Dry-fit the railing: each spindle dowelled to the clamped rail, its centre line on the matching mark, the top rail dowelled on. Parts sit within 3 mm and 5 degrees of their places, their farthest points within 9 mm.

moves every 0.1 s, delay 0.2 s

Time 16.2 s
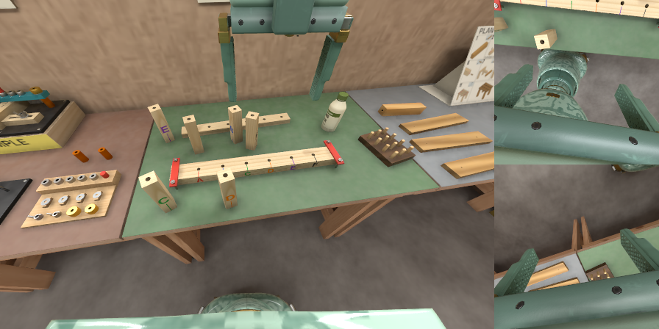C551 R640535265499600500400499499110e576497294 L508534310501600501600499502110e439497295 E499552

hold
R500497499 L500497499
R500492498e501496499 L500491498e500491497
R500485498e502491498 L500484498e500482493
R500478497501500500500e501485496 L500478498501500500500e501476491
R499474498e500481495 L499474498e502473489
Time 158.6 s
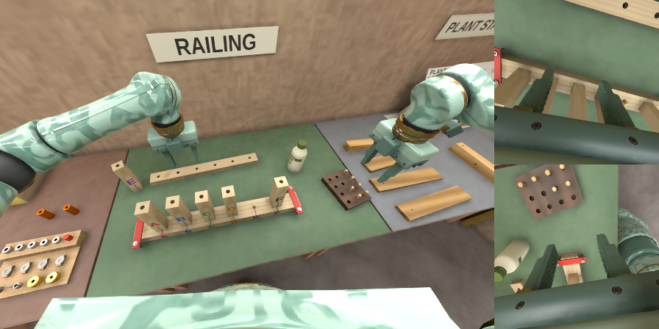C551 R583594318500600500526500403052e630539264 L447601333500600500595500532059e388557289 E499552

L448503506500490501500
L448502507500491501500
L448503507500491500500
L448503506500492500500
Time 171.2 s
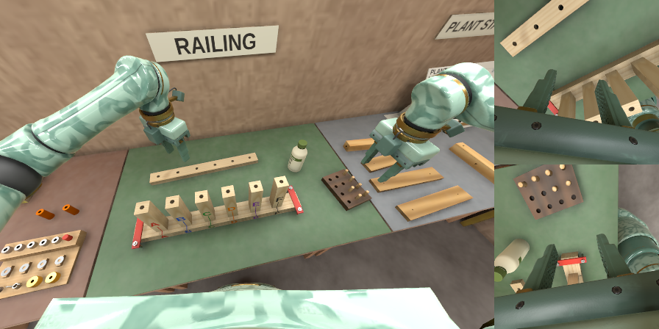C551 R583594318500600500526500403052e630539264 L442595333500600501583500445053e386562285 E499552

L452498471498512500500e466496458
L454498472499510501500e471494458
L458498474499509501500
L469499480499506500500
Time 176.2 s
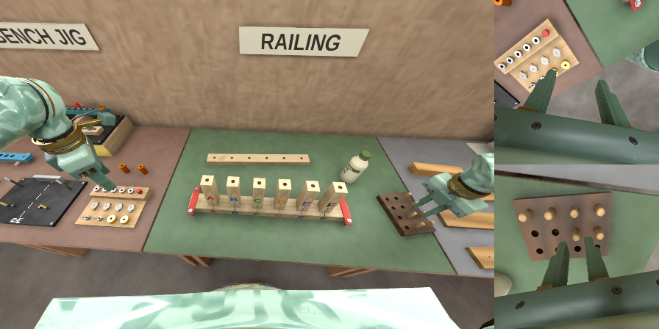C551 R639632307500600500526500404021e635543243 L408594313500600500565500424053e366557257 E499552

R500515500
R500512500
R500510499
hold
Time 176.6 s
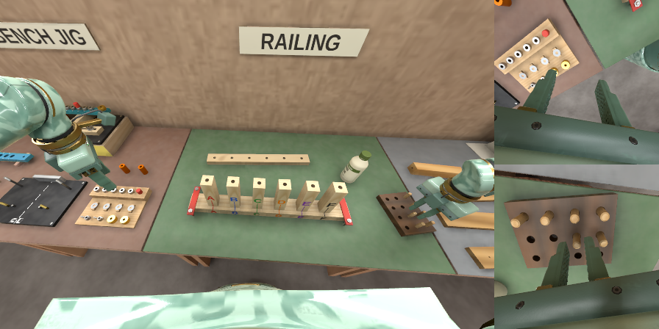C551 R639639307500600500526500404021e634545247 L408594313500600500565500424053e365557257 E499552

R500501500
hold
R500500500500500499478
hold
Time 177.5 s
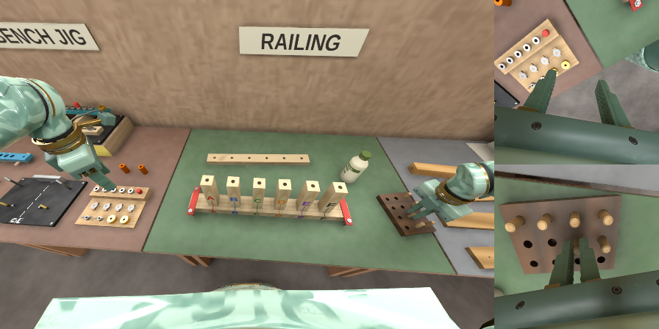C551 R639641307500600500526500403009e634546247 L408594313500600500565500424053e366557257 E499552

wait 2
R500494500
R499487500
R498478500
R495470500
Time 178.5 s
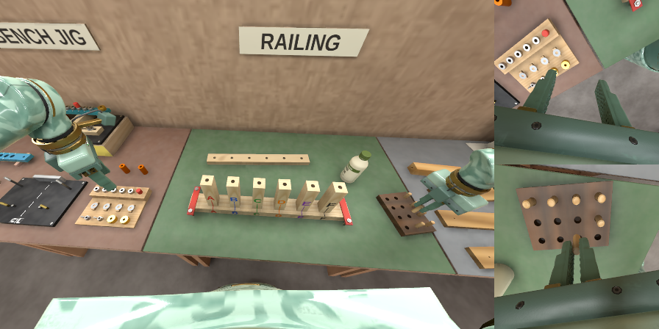C551 R631624308501600500526500404009e635541241 L408594313500600500565500424053e365557257 E499552

R452474503
R452475504
R453476504
R452476504
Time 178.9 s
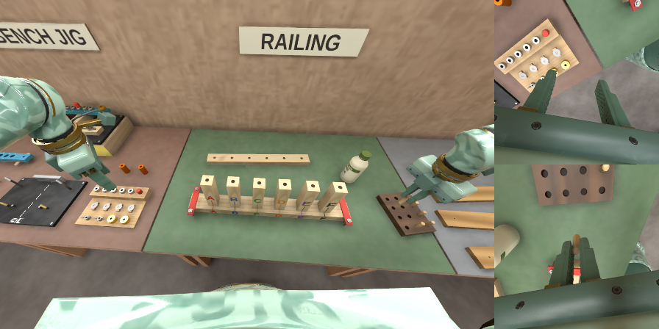C551 R611612309501600500526500403009e635541244 L408594313500600500565500424053e366557257 E499552

R452475504e496497525
R453476504
R453475504
R453477503
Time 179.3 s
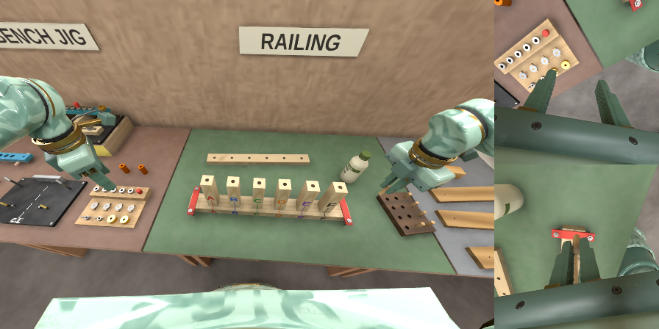C551 R590602311501600500526500403009e633540254 L408593313500600500565500424053e366557257 E499552

R454479504
R457483504
R468491503
R479498501
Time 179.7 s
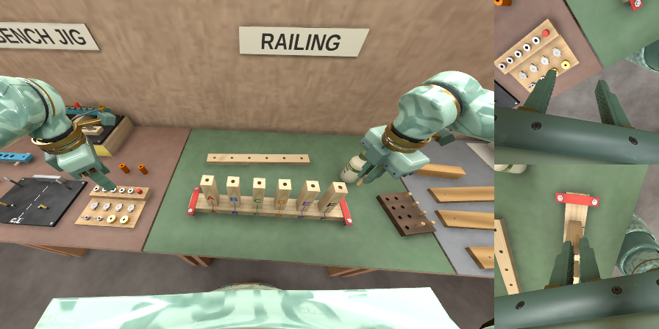C551 R570593313501600500526500403009e627539269 L408593313500600500565500424053e366557257 E499552

R490501500
hold
hold
hold
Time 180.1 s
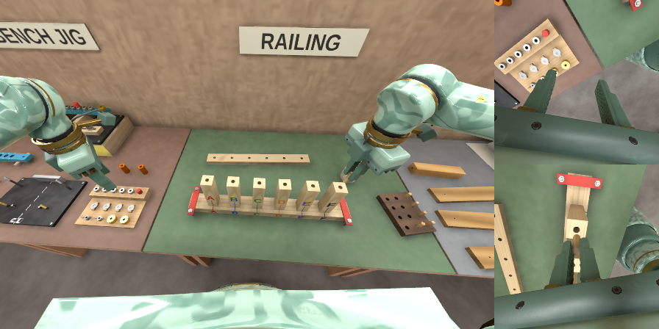C551 R565592314500600500526500403009e625539274 L408593313500600500565500424053e366557257 E499552

hold
R501506500
R501513500
R501516499
R500514500
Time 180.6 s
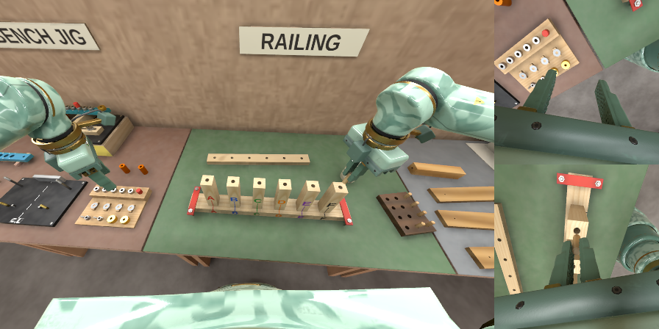C551 R565595314500600499526499403009e625540274 L408593313500600500565500424053e366557257 E499552

R500513499
R500511499
R500511499
R500512499
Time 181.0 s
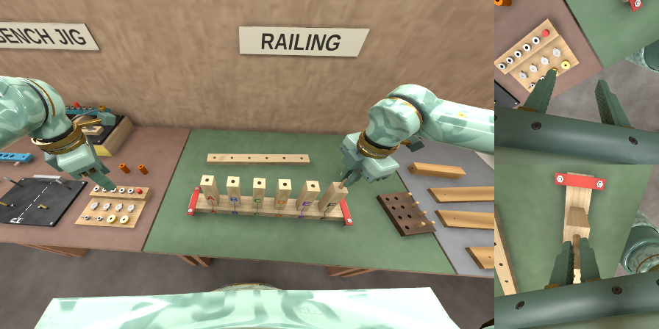C551 R565601314500600500526500403009e625543274 L408593313500600500565500424053e366557257 E499552

R501514499
R501515499
R501514499
R501513499
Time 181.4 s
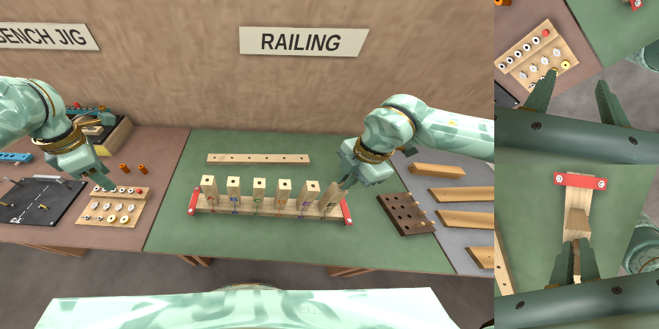C551 R565605314500600500526500403010e625545273 L408594313500600500565500424053e366557257 E499552

R501513499
hold
hold
R501504499
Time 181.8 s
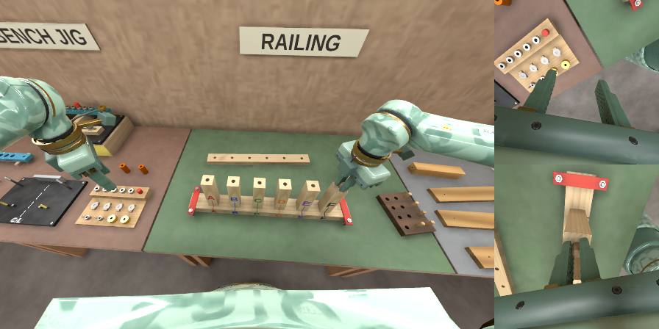C551 R565606314500600500526500404009e625545274 L408594313500600500565500424053e366557257 E499552

R501501499500500500511
R501500499
hold
hold
R500499500
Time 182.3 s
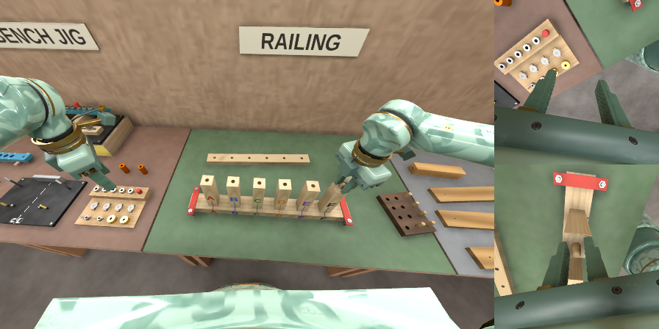C551 R565606313500600500526500404020e625545273 L408593313500600500565500424053e365557257 E499552

R500492500
R501484500
R507476498
R516474496
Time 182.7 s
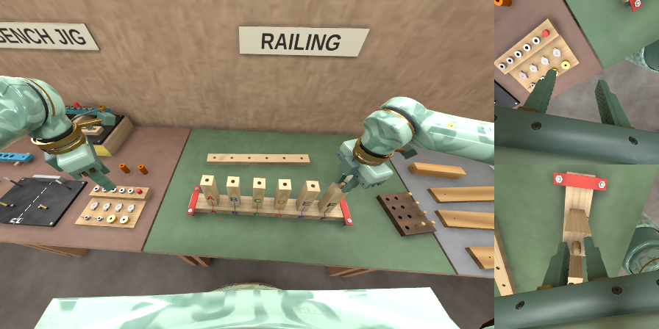C551 R565603313500600500526500403020e625544273 L408593313500600500565500424053e366557257 E499552

R530489494
R543507491
R547517490
R546520490
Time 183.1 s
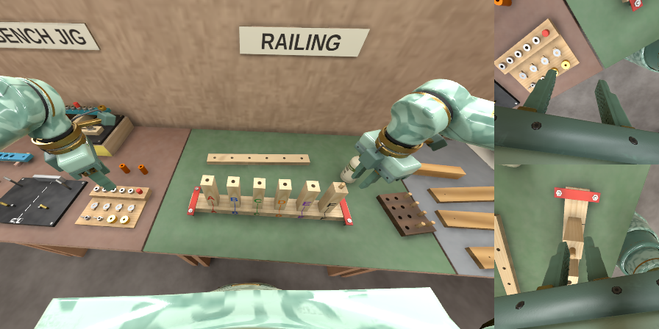C551 R578598311500600500526500403020e631541262 L408593313500600500565500424053e366557257 E499552

R546521491
R546521491
R546521491
R546522490
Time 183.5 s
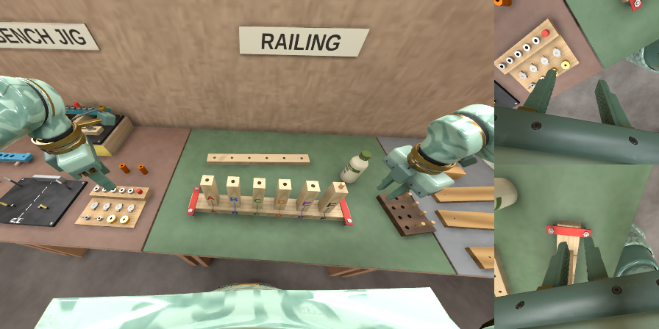C551 R598608307500600500526500404020e635541246 L408593313500600500565500424053e366557257 E499552

R546522490
R545521491
R545522491
R545523491
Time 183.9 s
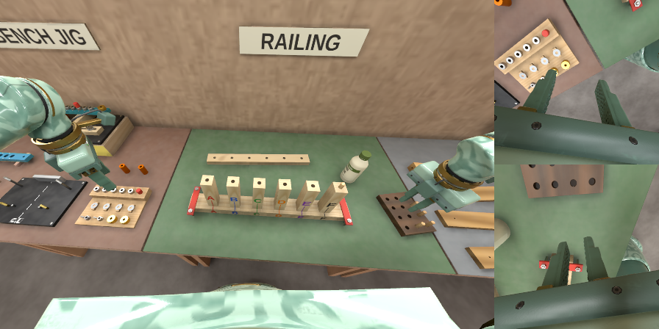C551 R618617303500600500526500404020e636539237 L408593313500600500565500424053e366557257 E499552

R542523491
R537522493
R525519495
R514514497
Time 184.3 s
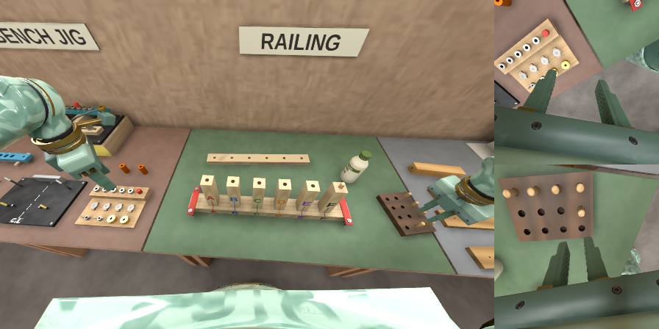C551 R636627299500600500526500404020e636539235 L408593313500600500565500424053e365557257 E499552

R506507498
hold
hold
hold
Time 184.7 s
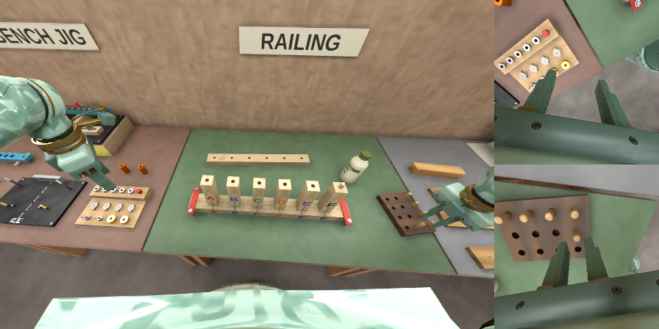C551 R640631298500600500526500404020e636540236 L408593313500600500565500424053e366557257 E499552

R499507501
R499513500
R499515500
R500515500
R499513499
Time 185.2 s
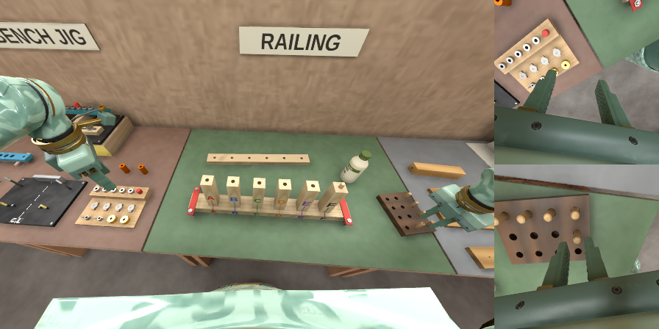C551 R640635298500600500526500404020e636541238 L408593313500600500565500424053e366557257 E499552

R500510499
R500505500
hold
R500500500
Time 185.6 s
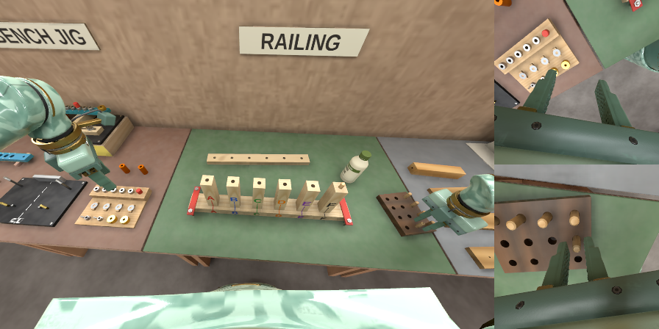C551 R640640298500600500526500403020e636543240 L408593313500600500565500424053e366557257 E499552

R500500500500500500479
hold
hold
hold
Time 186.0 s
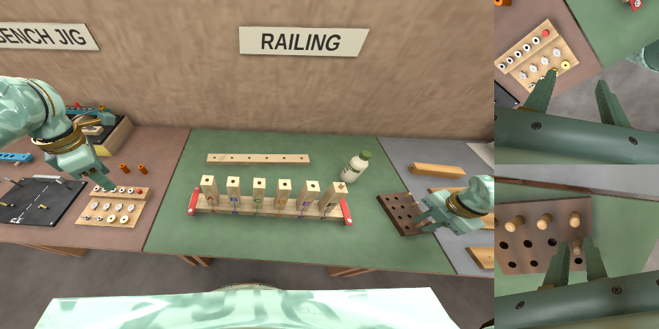C551 R640641298500600500526500403010e636543240 L408593313500600500565500424053e366557257 E499552

hold
hold
R500494499
R500487500
R498477500
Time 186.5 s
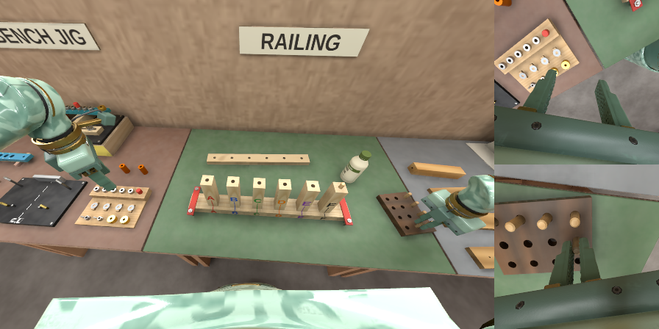C551 R640640298500600500526500403009e636542240 L408593313500600500565500424053e365557257 E499552

R494468501
R481464503
R468463505
R460465507
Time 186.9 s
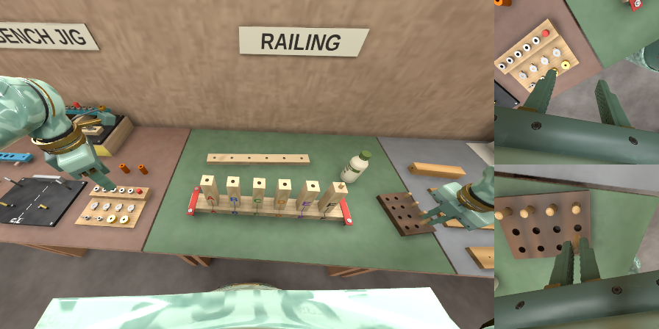C551 R636627299500600501526501403009e636539235 L408593313500600500565500424053e365557257 E499552

R456468508
R455470508
R455472508
R454472508
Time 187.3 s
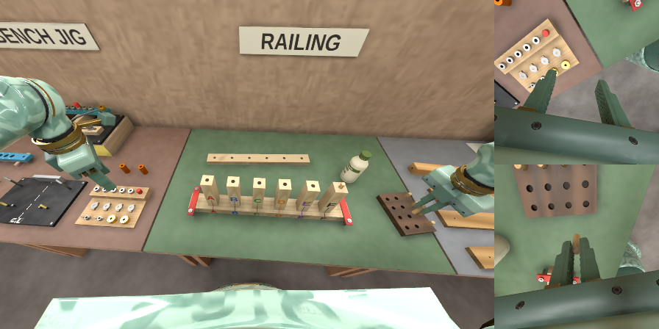C551 R618613302501600501526500403009e636538235 L408593313500600500565500424053e366557257 E499552

R454472508
R455472507
R455472507
R453474508
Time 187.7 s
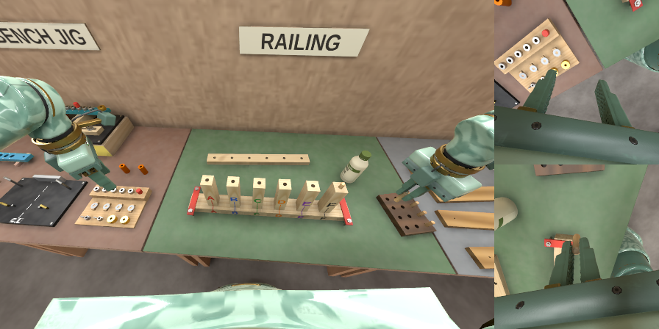C551 R598600306501600501526500403009e635540244 L408593313500600500565500424053e366557257 E499552

R452476508e489501541
R451479508
R450483509
R449490509
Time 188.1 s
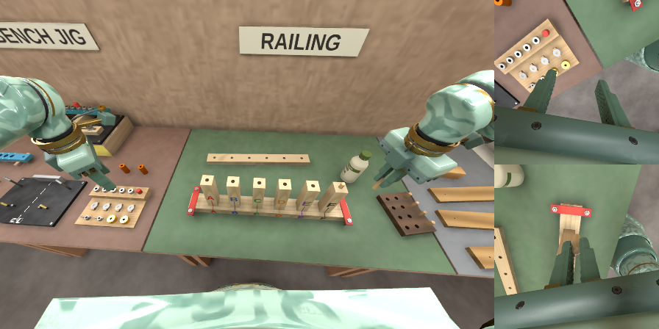C551 R577590309501600500526500403009e631541262 L408593313500600500565500424053e365557257 E499552

R448496509
R450503508
R455508507
R469511505
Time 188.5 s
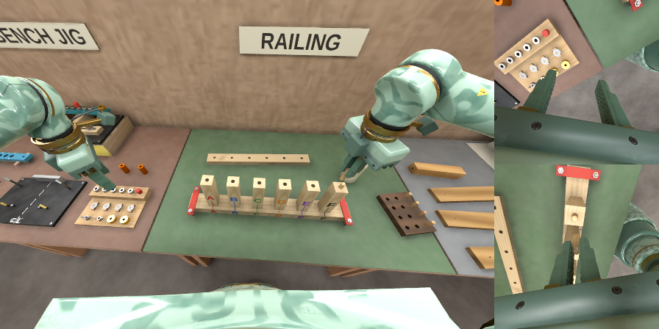C551 R555588313501600500526500403009e619543282 L408593313500600500565500424053e366557257 E499552

R483512502
R494508501
R498503500
hold
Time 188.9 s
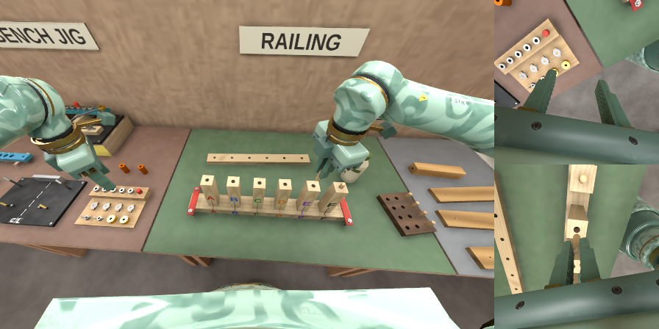C551 R546592315500600500526500403009e612546289 L408593313500600500565500424053e366557257 E499552

hold
R502506499
R502512499
R501514499
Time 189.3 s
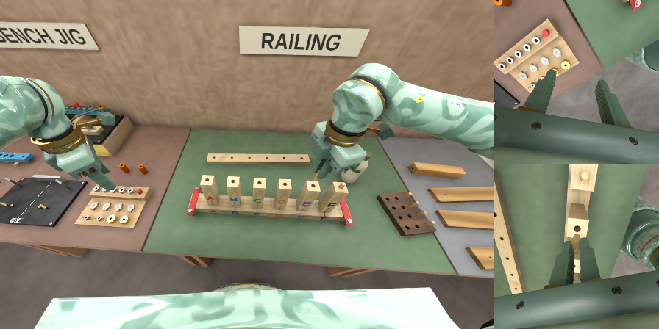C551 R546593315500600500526500403009e612547289 L408593313500600500565500424053e366557257 E499552

R501514499
R501513499
R500511500
R500511499
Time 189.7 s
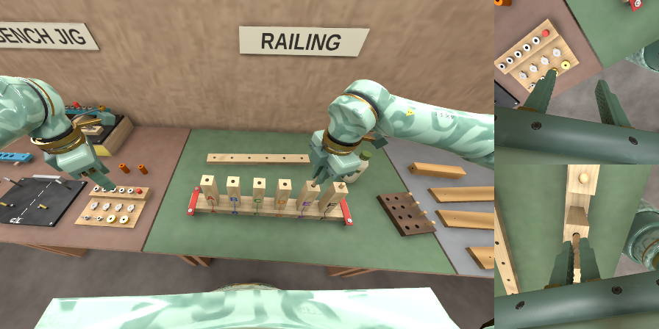C551 R546600315500600500526500404010e613550288 L408593313500600500565500424053e366557257 E499552

R500512499
R501514499
R501515499
R501515499
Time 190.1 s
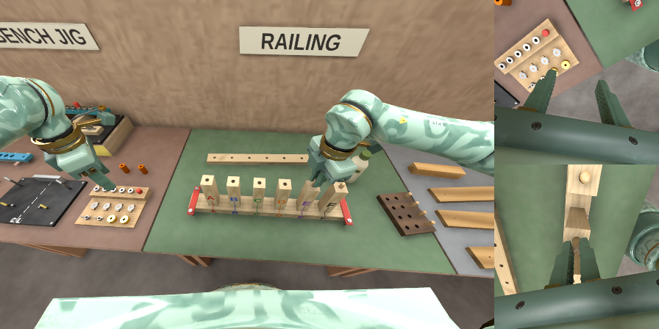C551 R546603315500600501526501403009e613552287 L408593313500600500565500424053e366557257 E499552

R501513499
R501512499
R501510499
hold
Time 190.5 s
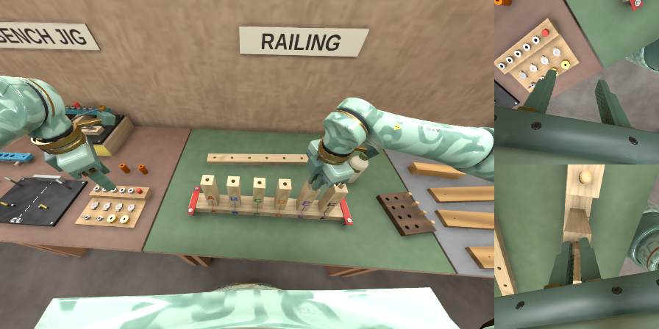C551 R546606315500600501526501403010e613553287 L408593313500600500565500424053e366557257 E499552

hold
R501504499
R501500499499500500511
hold
hold
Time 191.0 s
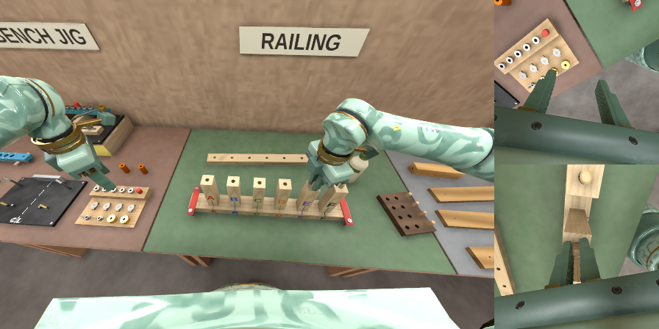C551 R546606315500600500526500403021e613553287 L408593313500600500565500424053e366557257 E499552

hold
R500498500
R500491500
R501482500
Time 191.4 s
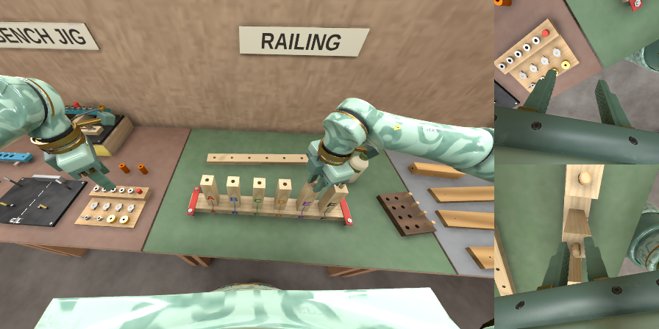C551 R546606315500600500526500403020e612553287 L408593313500600500565500424053e366557257 E499552

R504470500
R510463500
R527473500
R543490500
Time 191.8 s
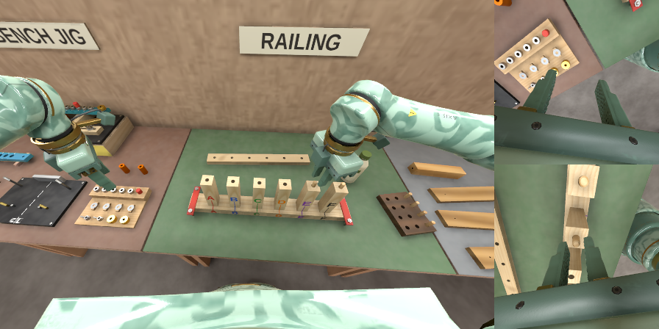C551 R548594315500600500526500404020e614547287 L408593313500600500565500424053e366557257 E499552

R551506501
R552514501
R551519501
R550520501
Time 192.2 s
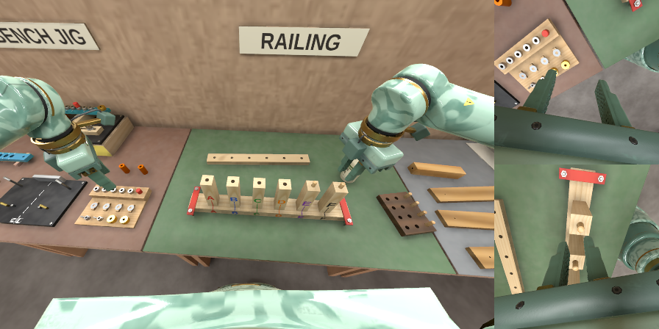C551 R568595315499600500526500404020e625544272 L408593313500600500565500424053e365557257 E499552

R550520501
R550520500
R549521500
R548521501
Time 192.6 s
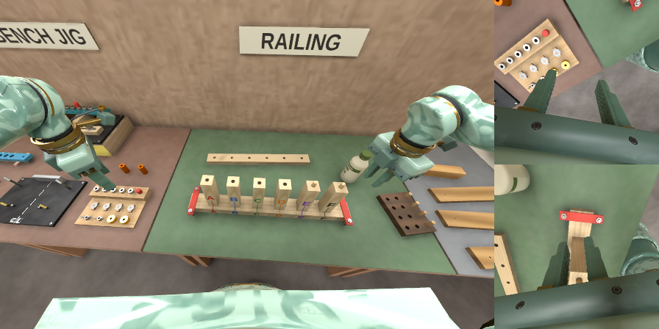C551 R590604315499600500526500404020e632544257 L408593313500600500565500424053e365557257 E499552

R549520501
R549520501
R549520501
R549520501
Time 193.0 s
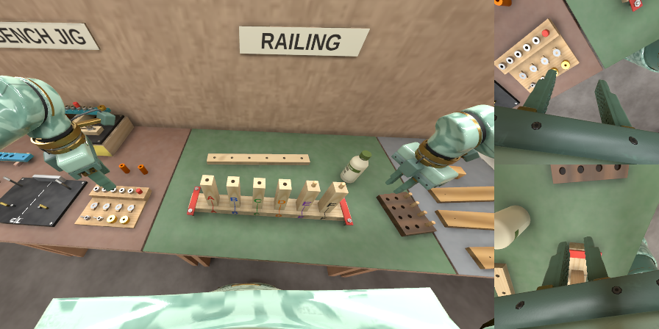C551 R612613316500600500526500404020e634543249 L408593313500600500565500424053e365557257 E499552

R549521501
R548522501
R545522501
R539522501
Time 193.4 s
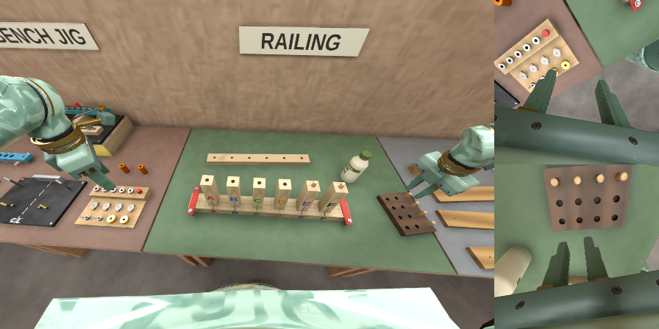C551 R634622316500600500526500404020e634544248 L408593313500600500565500424053e365557257 E499552

R527519501
R515514501e498502509
R507507500e499499506
Re500500502
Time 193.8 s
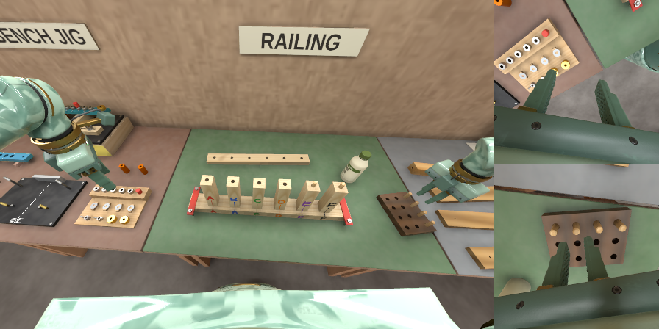C551 R646630316500600499526500404020e633547251 L408593313500600500565500424053e365557257 E499552

hold
R499500500
R499501500
R499507500
R499513500
